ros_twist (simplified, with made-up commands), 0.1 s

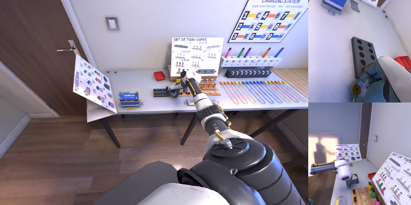R 518 -514 15, 1 0 -100, 86 51 1, 9, tips 15 30 125, 15 63 126, 6 43 74, -10 40 66, -21 39 60. Base. Head -32 47. Camera 76 -47 646, 55 -36 -75, -53 -85 2

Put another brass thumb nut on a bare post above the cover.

twist: {linear: {x: 0.000, y: 0.000, z: 0.000}, angular: {x: 0.00, y: 0.00, z: 0.00}}
gripper: {position: 0.000}
thumb: {thumb_x: 0.000, thumb_y: -0.011, thumb_z: -0.008}
index: {index_x: 0.000, index_y: 0.000, index_z: 0.000}
middle: {middle_x: 0.000, middle_y: 0.000, middle_z: 0.000}
ring: {ring_x: 0.000, ring_y: 0.000, ring_z: 0.000}
little: {little_x: 0.000, little_y: 0.000, little_z: 0.000}
cmd_vel: {linear: {x: 0.000, y: 0.000}, angular: {z: 0.00}}
head: {pan: 0.00, tilt: 0.00}
